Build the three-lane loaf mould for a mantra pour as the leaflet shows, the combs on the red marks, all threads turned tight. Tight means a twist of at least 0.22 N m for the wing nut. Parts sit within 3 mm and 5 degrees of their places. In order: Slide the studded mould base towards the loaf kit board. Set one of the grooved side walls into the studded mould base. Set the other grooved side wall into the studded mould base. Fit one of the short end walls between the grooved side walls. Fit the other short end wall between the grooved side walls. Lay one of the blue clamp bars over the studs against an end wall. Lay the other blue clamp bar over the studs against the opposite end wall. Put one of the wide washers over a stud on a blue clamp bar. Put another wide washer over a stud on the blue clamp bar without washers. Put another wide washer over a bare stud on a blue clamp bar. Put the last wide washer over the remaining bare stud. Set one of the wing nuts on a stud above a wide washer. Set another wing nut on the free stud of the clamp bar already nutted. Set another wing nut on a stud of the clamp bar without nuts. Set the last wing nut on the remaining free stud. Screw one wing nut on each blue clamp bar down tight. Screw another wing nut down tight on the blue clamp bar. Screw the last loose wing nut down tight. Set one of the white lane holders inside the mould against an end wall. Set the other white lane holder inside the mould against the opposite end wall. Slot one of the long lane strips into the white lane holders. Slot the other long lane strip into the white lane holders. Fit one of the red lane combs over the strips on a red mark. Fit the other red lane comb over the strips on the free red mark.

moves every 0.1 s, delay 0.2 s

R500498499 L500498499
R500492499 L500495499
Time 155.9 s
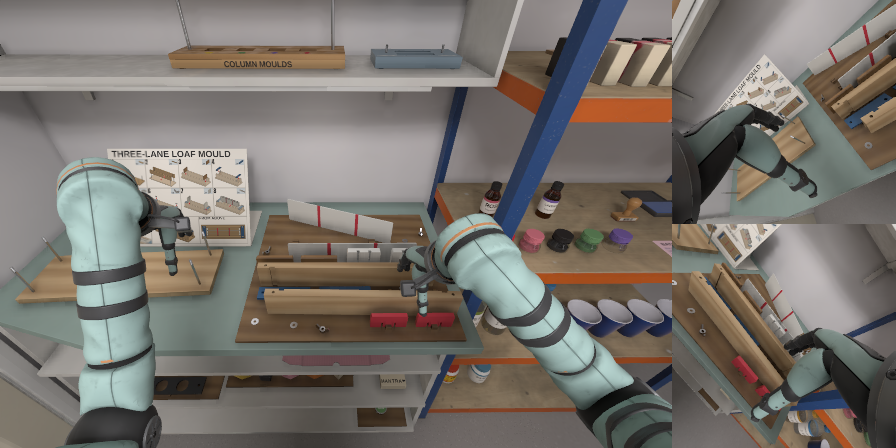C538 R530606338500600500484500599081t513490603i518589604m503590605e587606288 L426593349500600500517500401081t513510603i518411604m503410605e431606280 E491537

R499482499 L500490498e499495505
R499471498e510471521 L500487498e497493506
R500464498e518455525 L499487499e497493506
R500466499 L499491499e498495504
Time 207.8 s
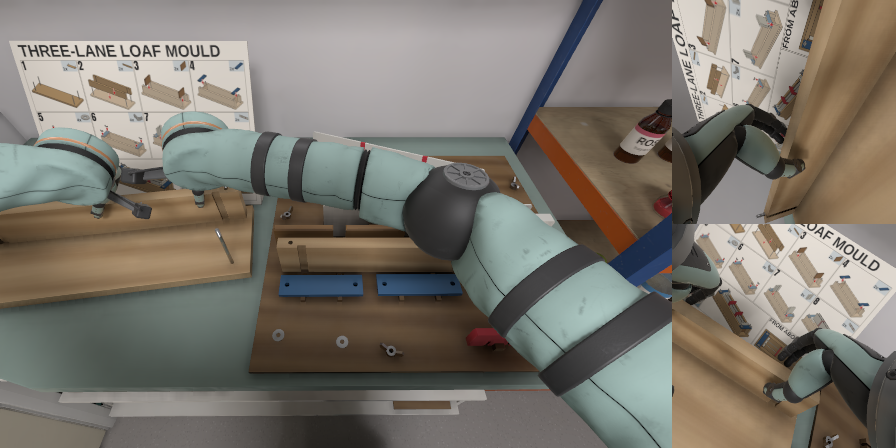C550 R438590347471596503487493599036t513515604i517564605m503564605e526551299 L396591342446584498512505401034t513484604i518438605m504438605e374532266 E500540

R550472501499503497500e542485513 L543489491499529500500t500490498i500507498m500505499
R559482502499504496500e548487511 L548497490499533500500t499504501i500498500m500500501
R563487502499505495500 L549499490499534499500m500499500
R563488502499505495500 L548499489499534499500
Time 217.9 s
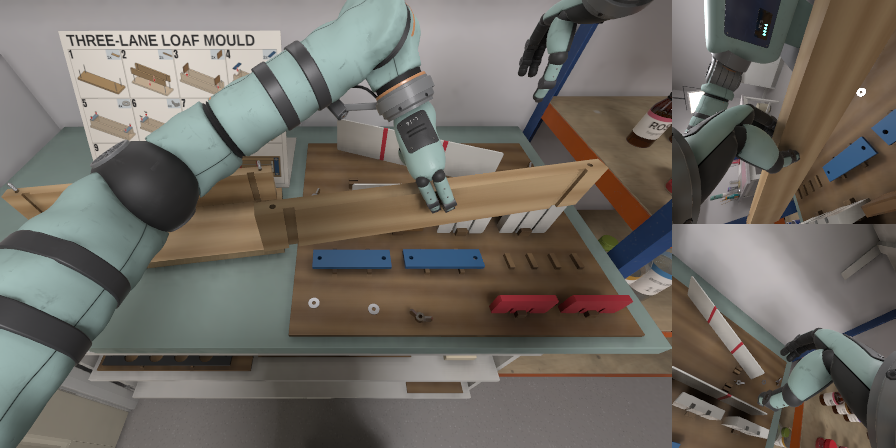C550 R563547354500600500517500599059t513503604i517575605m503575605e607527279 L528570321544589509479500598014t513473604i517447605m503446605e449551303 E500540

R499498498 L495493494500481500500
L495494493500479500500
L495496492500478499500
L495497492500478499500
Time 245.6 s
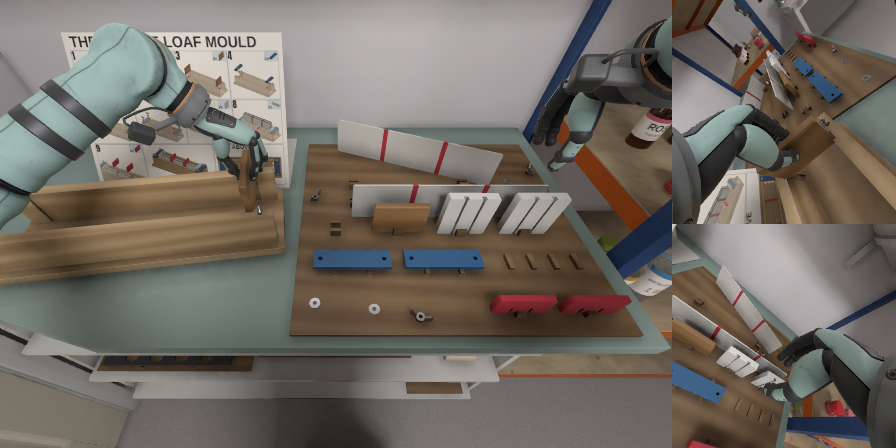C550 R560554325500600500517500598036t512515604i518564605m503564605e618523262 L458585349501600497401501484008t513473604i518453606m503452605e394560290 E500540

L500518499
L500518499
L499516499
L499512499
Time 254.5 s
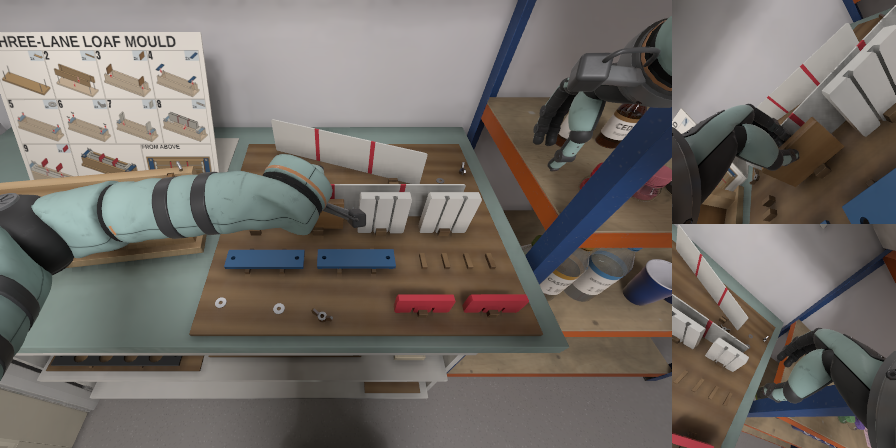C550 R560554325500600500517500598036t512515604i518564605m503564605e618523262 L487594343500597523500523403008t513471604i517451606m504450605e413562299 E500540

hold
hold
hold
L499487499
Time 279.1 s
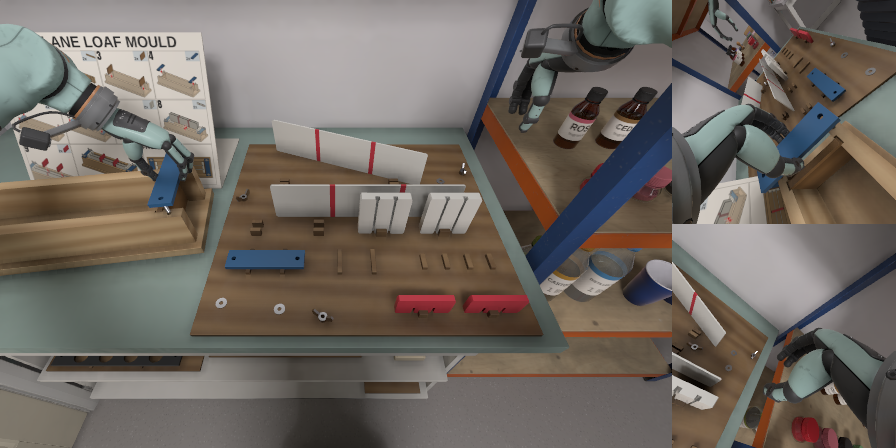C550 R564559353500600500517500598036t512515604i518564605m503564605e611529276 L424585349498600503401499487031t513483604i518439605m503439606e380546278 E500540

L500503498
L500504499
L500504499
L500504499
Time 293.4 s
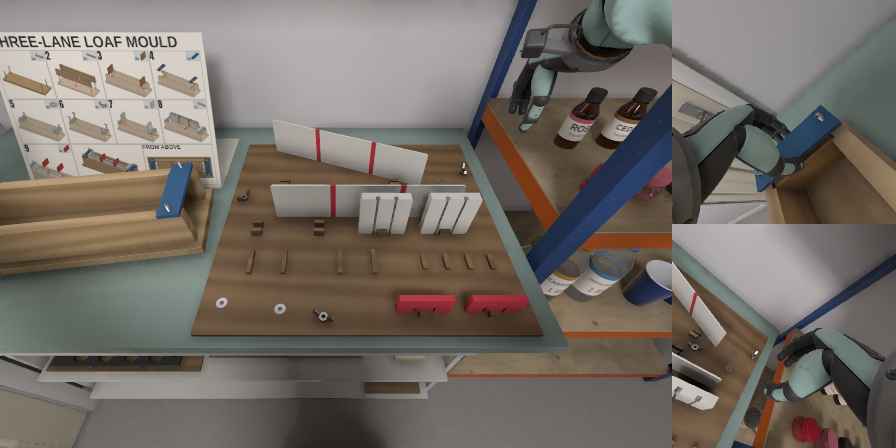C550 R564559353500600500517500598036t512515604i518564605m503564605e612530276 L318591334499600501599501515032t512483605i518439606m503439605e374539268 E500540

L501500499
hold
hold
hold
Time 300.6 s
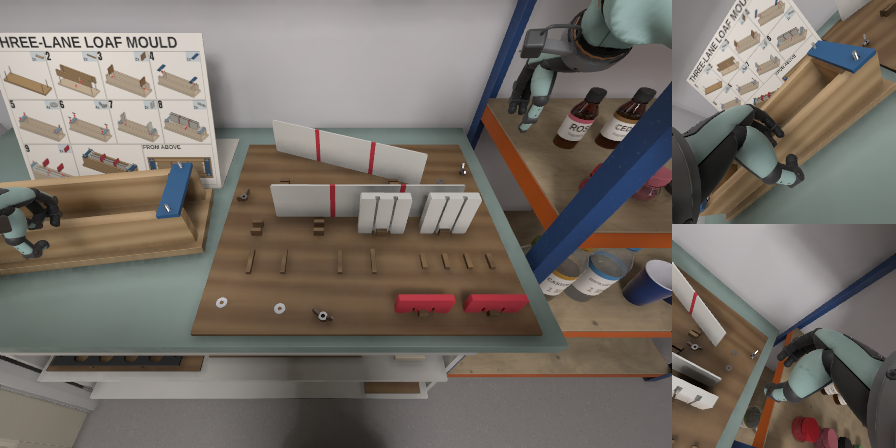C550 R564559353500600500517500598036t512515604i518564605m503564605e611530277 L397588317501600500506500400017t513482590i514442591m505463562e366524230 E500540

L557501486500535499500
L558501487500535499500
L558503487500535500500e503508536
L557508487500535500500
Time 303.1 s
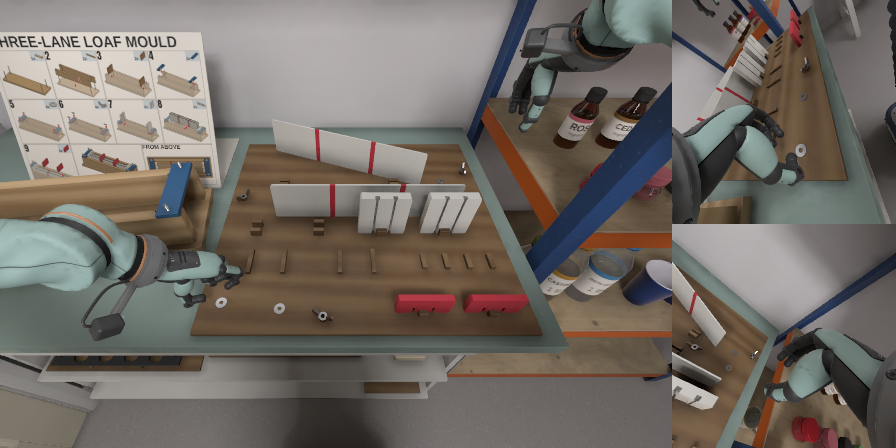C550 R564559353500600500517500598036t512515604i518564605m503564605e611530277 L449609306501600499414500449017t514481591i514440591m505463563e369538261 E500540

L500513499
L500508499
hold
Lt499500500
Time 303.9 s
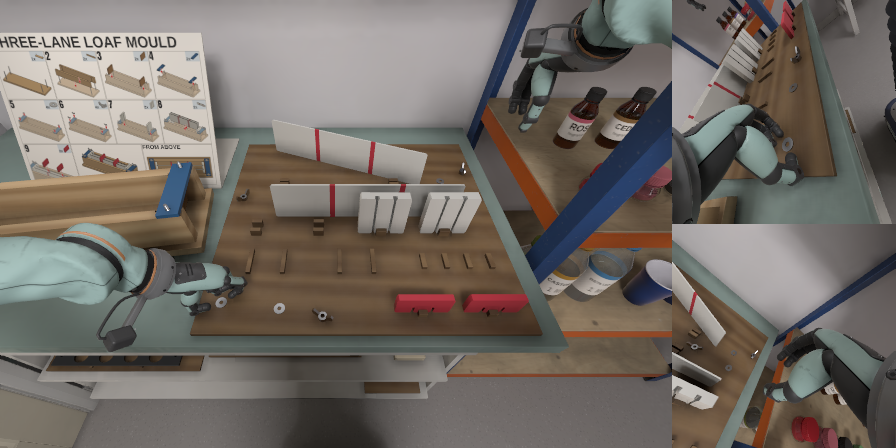C550 R564559353500600500517500598036t512515604i518564605m503564605e611530277 L449616306500600500414500450015t514479590i514441591m505463563e369542262 E500540

Lt500498500i500504501
Li500504501
Lt500498500i500504501
Lt500497500i500504501
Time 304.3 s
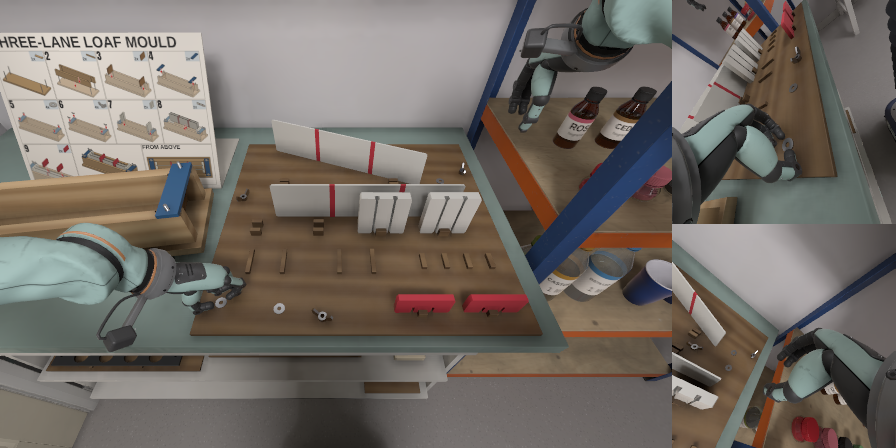C550 R564559353500600500517500598036t512515604i518564605m503564605e611530277 L449616306500600500414500450009t514476590i515446591m505463563e369542262 E500540

Li500504501
Lt500497500i500504501
Lt500502500i500500501
Lt500499499i500502499m500500499
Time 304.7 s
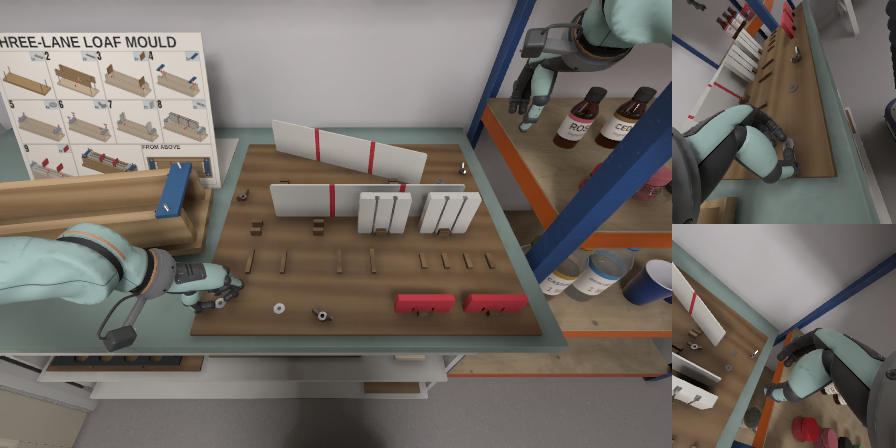C550 R564559353500600500517500598036t512515604i518564605m503564605e611530277 L449616306500600500414500450005t514474590i515449591m505463563e369542262 E500540

Lt501497498i501504498m500500497
Lt501496498
Lm500500497
L500496498m500500497
L500492498t500496499
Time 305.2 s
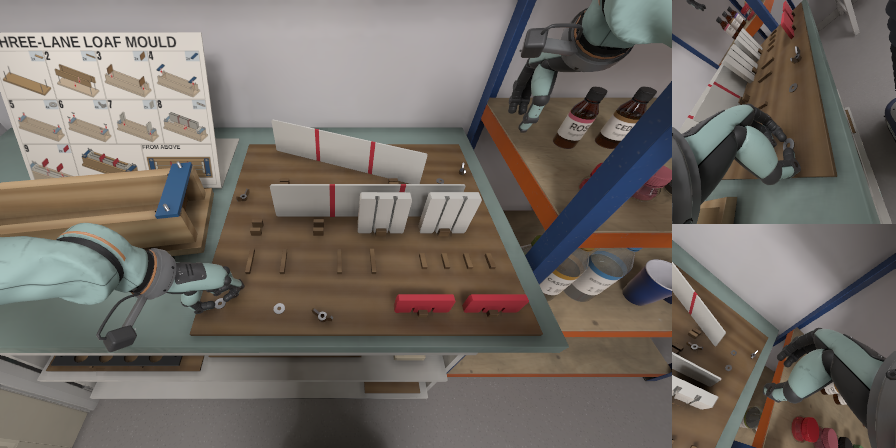C550 R564559353500600500517500598036t512515604i518564605m503564605e611530277 L449616305500600500414500450006t515474590i515449591m505463560e369542262 E500540

L500489499i500504499m500500497
L500488499
L500486499
L501486499t501495498i501505498m500500498
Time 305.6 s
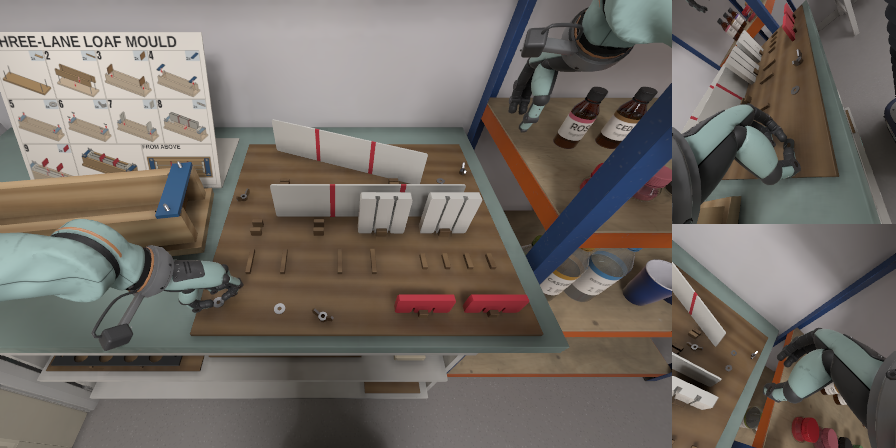C550 R564559353500600500517500598036t512515604i518564605m503564605e611529276 L449613305500600500414500450005t515474590i515450591m505463557e369540261 E500540

L501491499
hold
Lm500499498
hold
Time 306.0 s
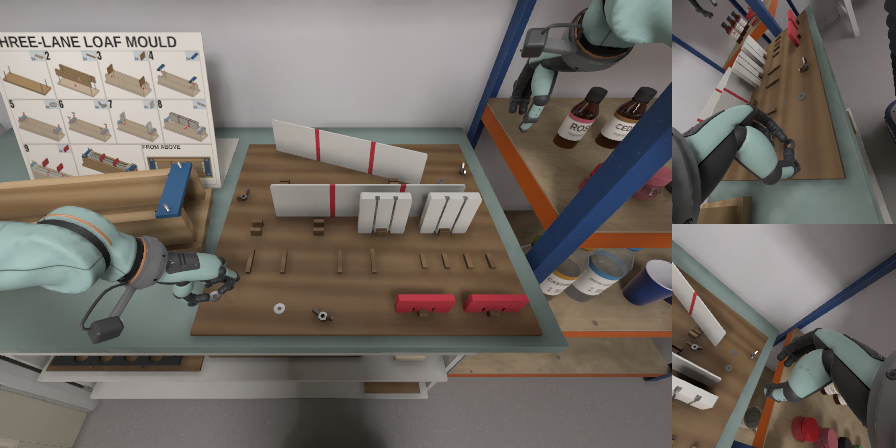C550 R564559353500600500517500598036t512515604i518564605m503564605e611530277 L449608305500600500414500450005t515474590i515450592m505463555e369538260 E500540

L500497499
L500488499
L500476499
L499464501500499500500
L497455506500498500500
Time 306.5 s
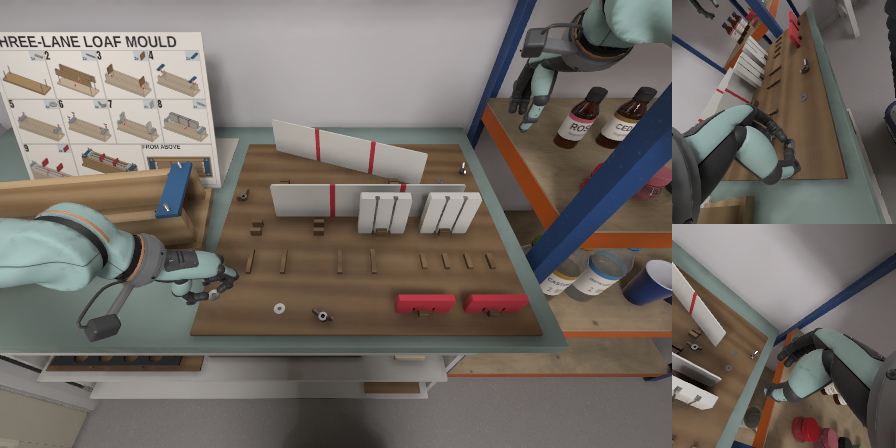C550 R564559353500600500517500598036t512515604i518564605m503564605e611530276 L449605305500600500414500450006t515474590i515450592m505462553e369535259 E500540

L491456520500495500500
L484463535500491500500e505487503
L478477546500488500500
L475491553500486500500
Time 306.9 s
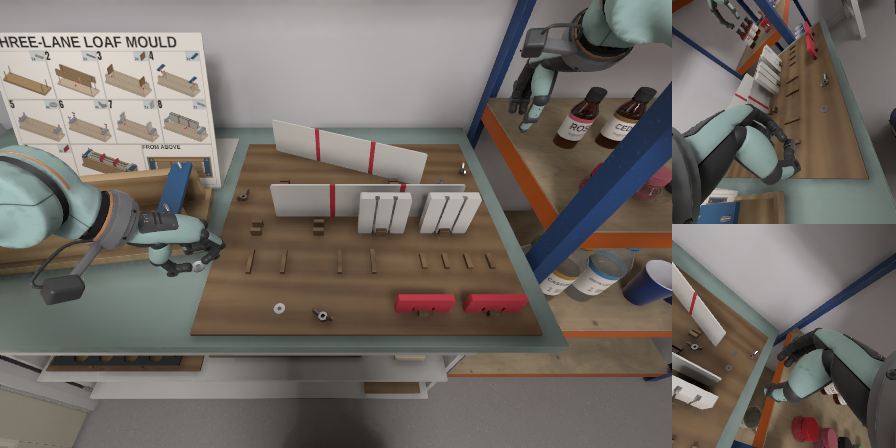C550 R564559353500600500517500598036t512515604i518564605m503564605e611530277 L447589310499600500416500446006t515474590i515450592m505462553e369530256 E500540

L474498555500486500500
L474499555501486500500
L475500554501485501500
L475500553501485501500
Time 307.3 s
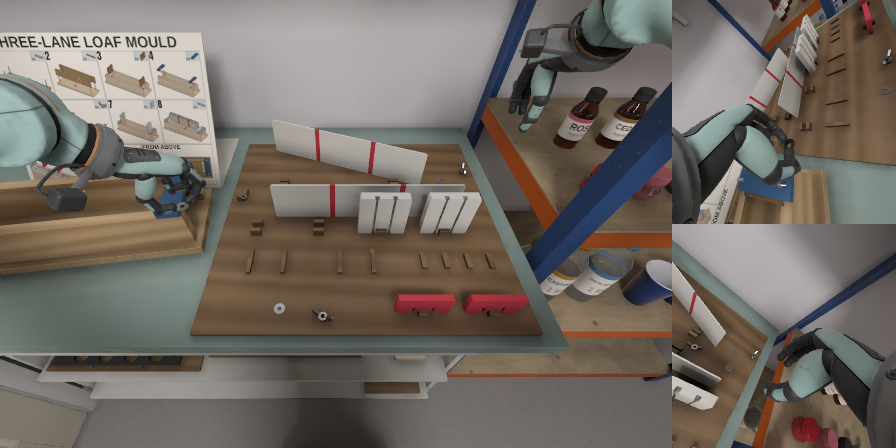C550 R564559353500600500517500598036t512515604i518564605m503564605e611530277 L436583332500600499428499431006t515474590i515450592m505462553e372529262 E500540

L477500548501487501500
L481501540501489501500
L487504527501492501500
L492507515501495501500
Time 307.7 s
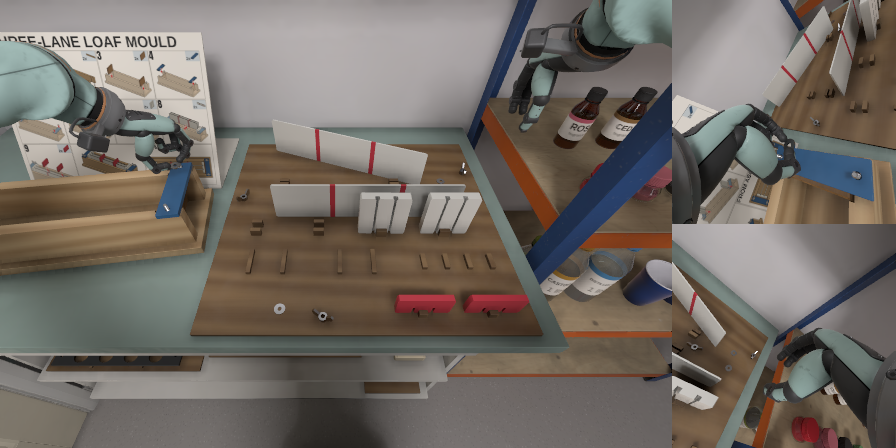C550 R564559353500600500517500598036t512515604i518564605m503564605e611529276 L424583358500600498445499416006t515474590i515450592m505462553e379533275 E500540

L496506506
hold
L500499499501500500500
hold
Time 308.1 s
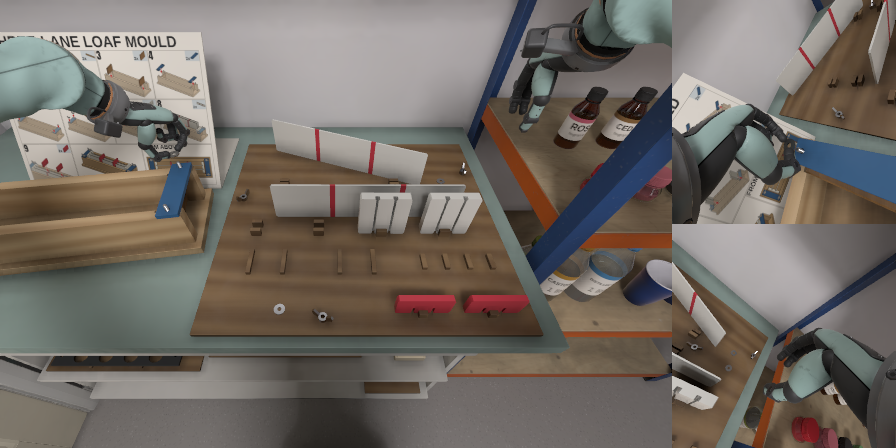C550 R564559353500600500517500598036t512515604i518564605m503564605e611529276 L421586364500600499450499413006t515474590i515450592m505462553e381535277 E500540

hold
hold
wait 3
L501503498e502499502
L501508498
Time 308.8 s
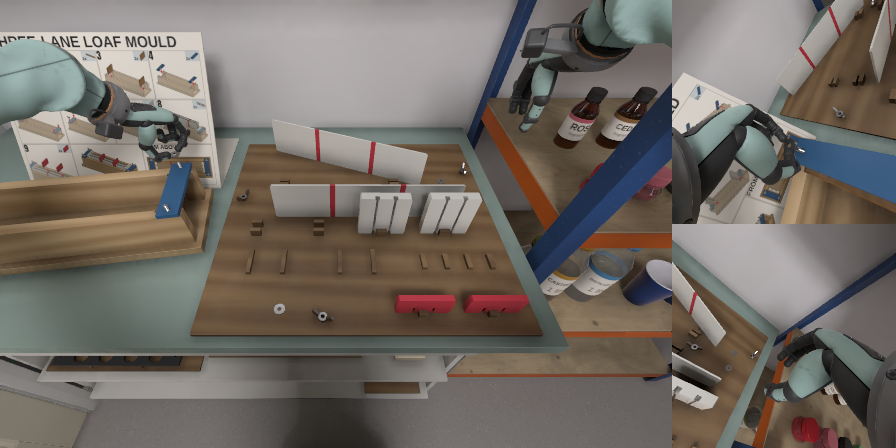C550 R564559353500600500517500598036t512515604i518564605m503564605e611529276 L421586364500600500450500413006t515474590i515450592m505462553e380535277 E500540

L501507498
L500505499
L500504499
L500503498
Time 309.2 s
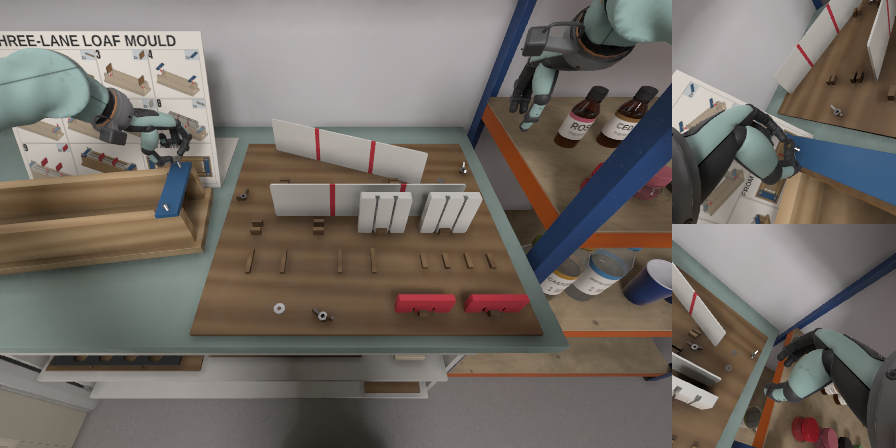C550 R564559353500600500517500598036t512515604i518564605m503564605e611529276 L422588364500600500450500413006t515474590i515450592m505462553e381535277 E500540

hold
Lt500495499i501506497
hold
hold
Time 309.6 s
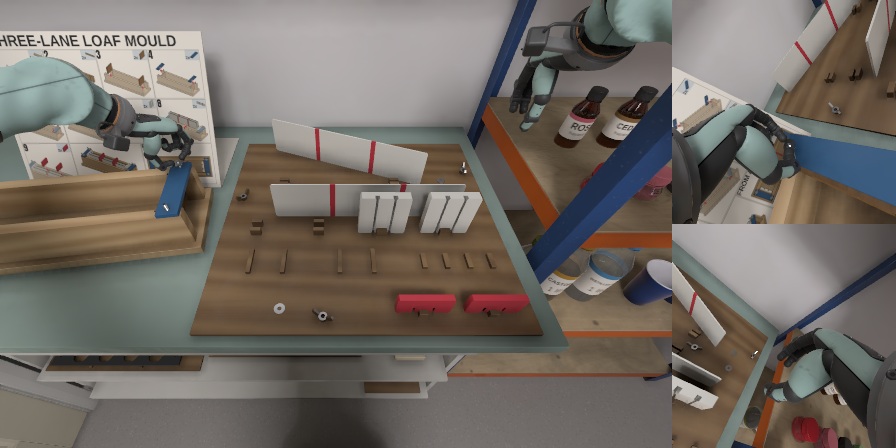C550 R564559353500600500517500598036t512515604i518564605m503564605e611529276 L421590364500600500450500413006t515474590i515450592m505462553e380536277 E500540

L501502499
L501505499
hold
hold
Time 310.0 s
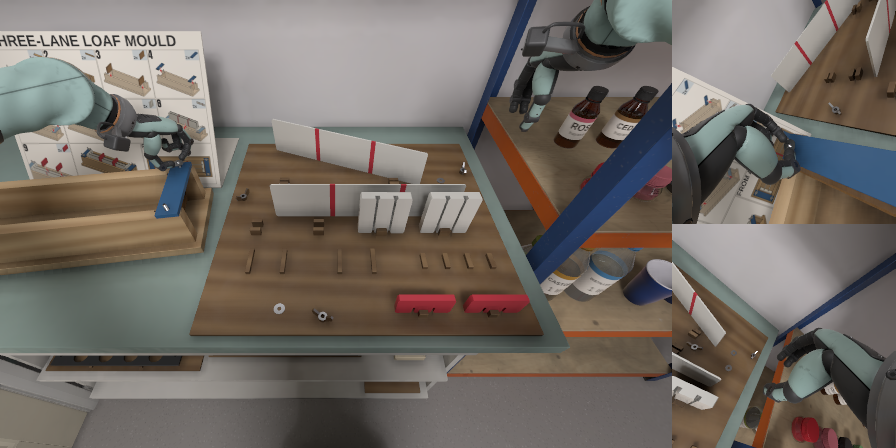C550 R564559352500600500517500598036t512515604i518564605m503564605e611529276 L422591364500600499450500413006t514475591i515450592m505462553e381536277 E500540

hold
Lt500497499i500503499
Lt500501500i500501500
Li500499500
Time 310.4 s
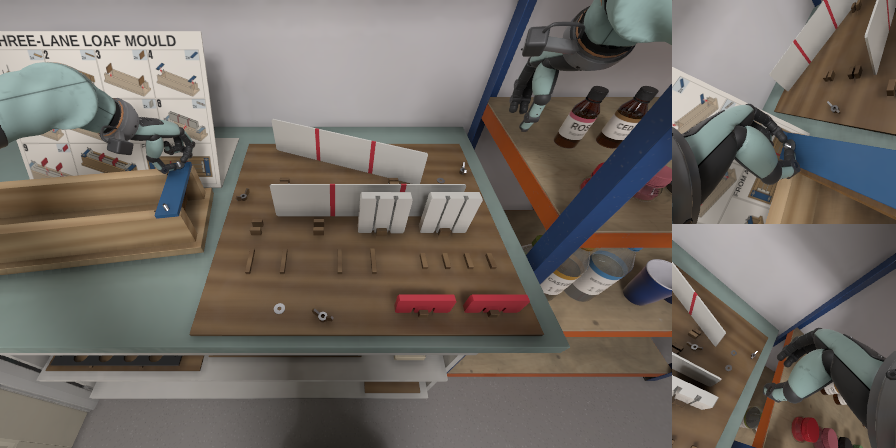C550 R564559352500600500517500598036t512515604i518564605m503564605e611529276 L422592364500600500450500413006t514475591i515450592m505462553e381536277 E500540

Lt500502500i500498500
Lt500503500i500497500
Lt500506500i499492500m500501504
Lt500504500m500501506
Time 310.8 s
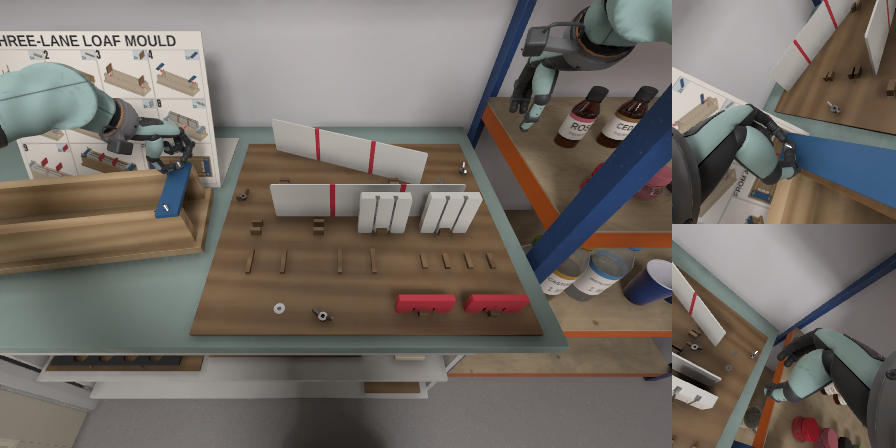C550 R564559353500600500517500598036t512515604i518564605m503564605e611529276 L422592364500600500450500413008t514476591i515449592m505462553e381536277 E500540

Lt500502499i499494500m500501506
Lm500500505
Lm500500504
L501493498
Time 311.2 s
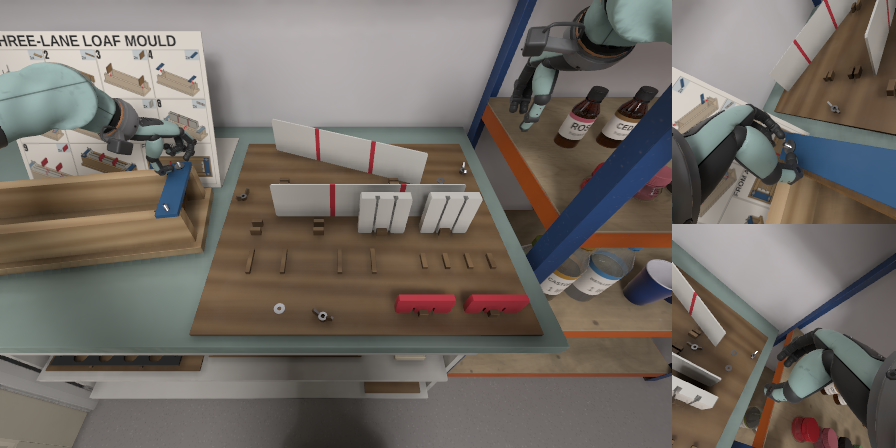C550 R564559353500600500517500598036t512515604i518564605m503564605e611529276 L422592364500600500450500413015t514480591i514442592m505463558e381536277 E500540

L502482496
L510478487500503500500t500501500i500499500
L522481473500507500500
L531487461500509500500
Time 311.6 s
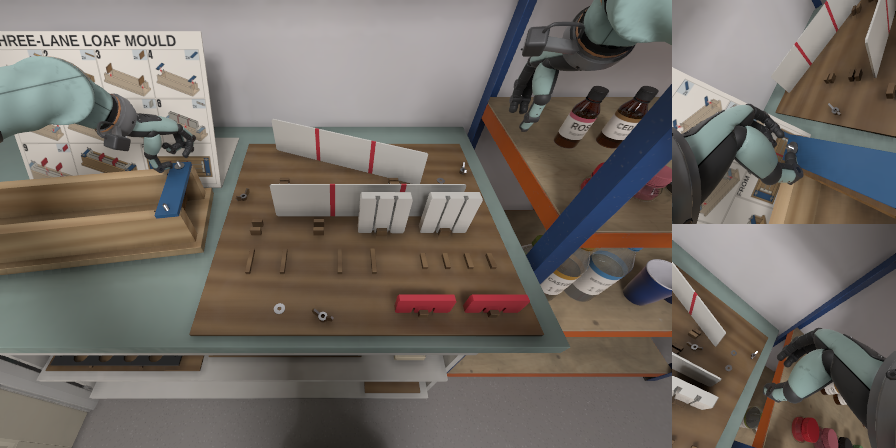C550 R564559352500600500517500598036t512515604i518564605m503564605e611529276 L422587362500600500450500413015t514480590i514441592m505463562e380534276 E500540

L538493454500511500500
L541498451500512500500
L541499450499512500500e498493494
L541499450499512499500e500493497
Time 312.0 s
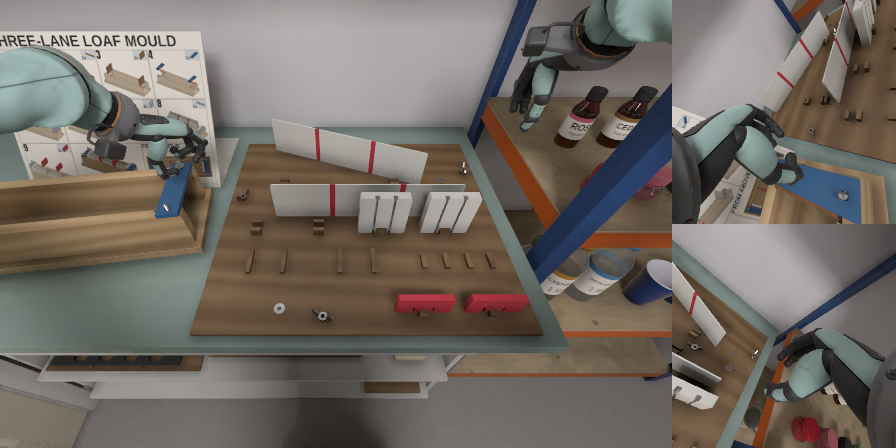C550 R564559353500600500517500598036t512515604i518564605m503564605e611529276 L434583348500600500440500420016t514481590i514440592m505463562e377531271 E500540

L542499450499513499500e502495501
L541500450499513499500
L541503450499512500500
L539512453499511500500
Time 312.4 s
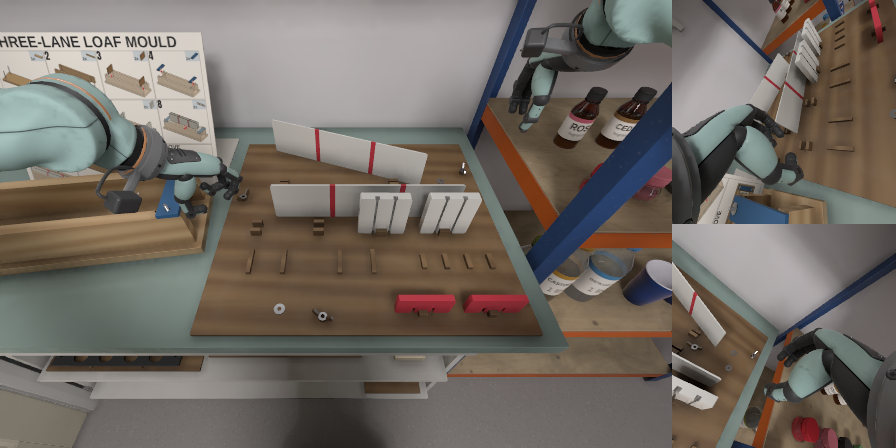C550 R564559353500600500517500598036t512515604i518564605m503564605e611530276 L455583324500600501424500434016t514481590i514440592m505463562e377528269 E500540

L534527459499510499500
L524538470500508499500
L513543483
L505539491499502499500
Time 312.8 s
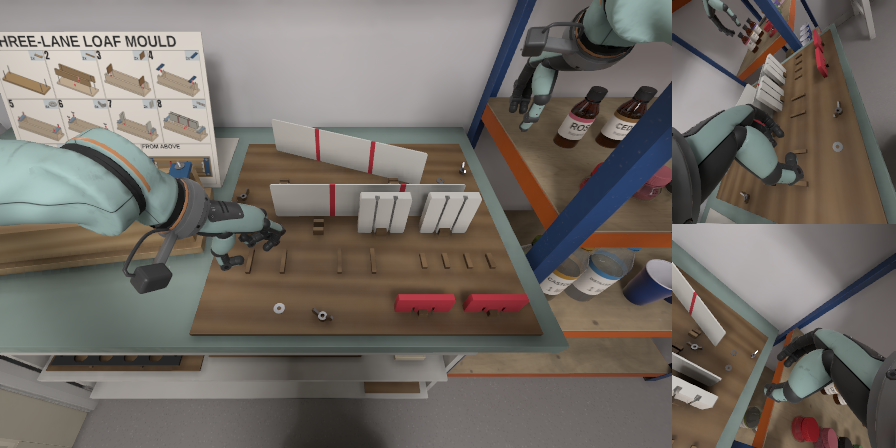C550 R564559353500600500517500598036t512515604i518564605m503564605e611529277 L469590307500600500416500446016t514481590i514440592m505463562e380530275 E500540

L501528496
L500516498500500500500
L500506499
hold
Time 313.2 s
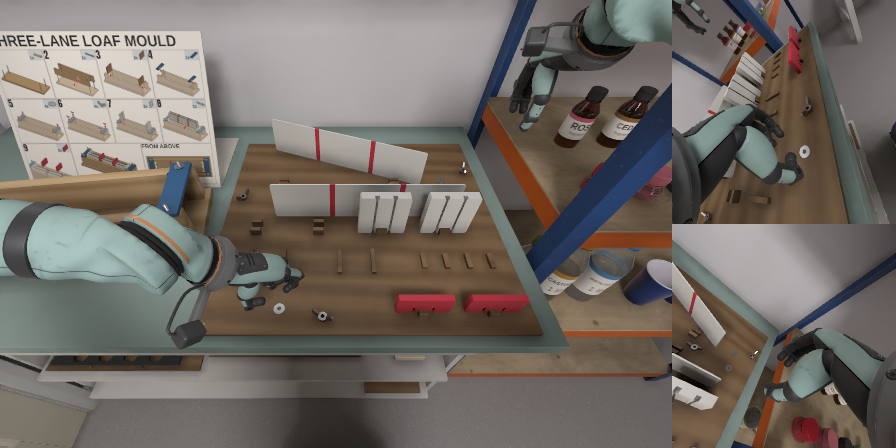C550 R564559353500600500517500598036t512515604i518564605m503564605e611529276 L473607303500600500414500449016t514481590i514440592m505463562e382543280 E500540

hold
hold
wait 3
L500506498
L501514498
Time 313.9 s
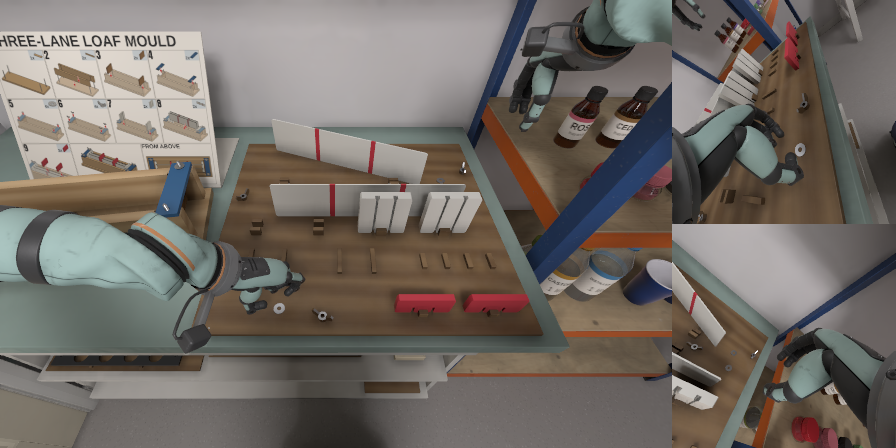C550 R564559353500600500517500598036t512515604i518564605m503564605e611529276 L473608303500600500414500449016t514481590i514440592m505463562e382543281 E500540

L501515498
L500513499
L499507499
hold
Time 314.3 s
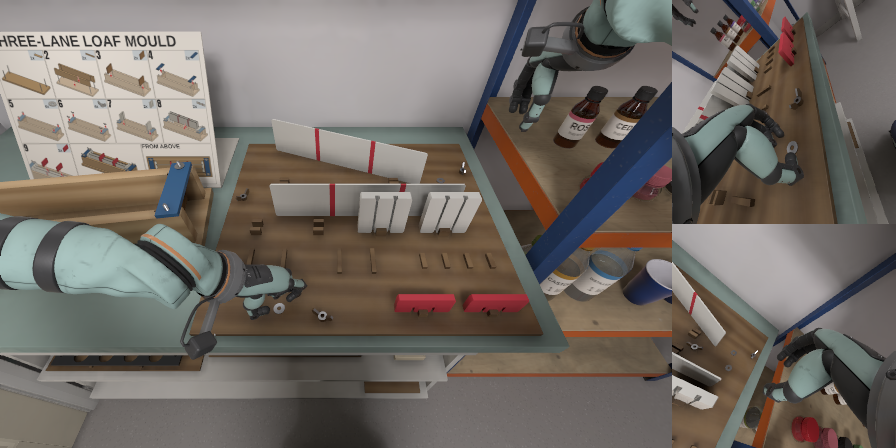C550 R564559353500600500517500598036t512515604i518564605m503564605e611529276 L473614303500600500414500449016t514481590i514440592m505463562e383548281 E500540

hold
Lt500497500i500502500
Lt500495500i500505500
hold
hold
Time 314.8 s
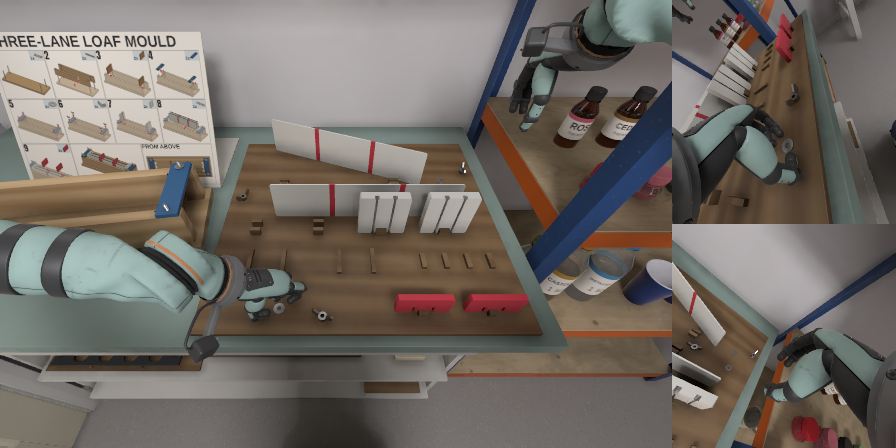C550 R564559353500600500517500598036t512515604i518564605m503564605e611529276 L473615303500600500414500449015t514480590i514441591m505463562e383549281 E500540

L500500499i500504501
Li500504501
Lt501498500
Lt501497500i501504501
Li500504501
